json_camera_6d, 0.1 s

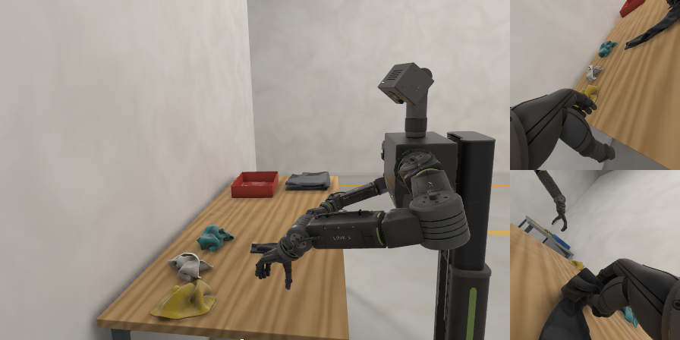R 245 250 1605, -43 85 -31, -61 -52 -60, 1, tips 13 36 102, 18 51 105, 3 50 105, -11 45 102, -23 47 92. L 60 296 1006, 0 96 28, 69 21 -70, 66, tips 12 0 104, 18 -78 105, 4 -79 105, -11 -79 102, -23 -80 90. Base. Camera 676, -6 -97 -22
{"right": {"position": [0.245, 0.250, 1.605], "rotation": [0.666, 0.070, -0.742, -0.609, -0.524, -0.596], "gripper": 0.001, "thumb": [0.013, 0.036, 0.102], "index": [0.018, 0.051, 0.105], "middle": [0.003, 0.050, 0.105], "ring": [-0.011, 0.045, 0.102], "little": [-0.023, 0.047, 0.092]}, "left": {"position": [0.060, 0.296, 1.006], "rotation": [0.728, -0.189, 0.659, 0.685, 0.205, -0.699], "gripper": 0.066, "thumb": [0.012, 0.000, 0.104], "index": [0.018, -0.078, 0.105], "middle": [0.004, -0.079, 0.105], "ring": [-0.011, -0.079, 0.102], "little": [-0.023, -0.080, 0.090]}, "base": [0.000, 0.000, 0.000]}

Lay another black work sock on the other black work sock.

{"right": {"position": [0.256, 0.257, 1.620], "rotation": [0.741, 0.082, -0.667, -0.532, -0.536, -0.656], "gripper": 0.000, "thumb": [0.014, 0.046, 0.098], "index": [0.017, 0.043, 0.102], "middle": [0.004, 0.047, 0.103], "ring": [-0.011, 0.045, 0.102], "little": [-0.023, 0.047, 0.092]}, "left": {"position": [0.060, 0.296, 1.006], "rotation": [0.728, -0.190, 0.658, 0.685, 0.206, -0.699], "gripper": 0.066, "thumb": [0.012, 0.000, 0.104], "index": [0.018, -0.078, 0.105], "middle": [0.004, -0.079, 0.105], "ring": [-0.011, -0.079, 0.102], "little": [-0.023, -0.080, 0.089]}, "base": [0.000, 0.000, 0.000]}
